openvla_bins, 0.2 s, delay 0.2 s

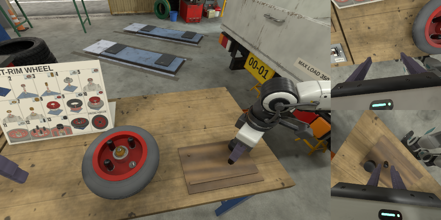R 245 148 502, 1 70 72, -71 51 -48, 33. L -398 166 341, 0 69 72, 98 -13 12, 104. Base. Camera 1363, 0 -69 -72

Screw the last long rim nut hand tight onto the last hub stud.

128 132 132 128 128 128 67 128 128 128 128 128 128 208 128 128 128
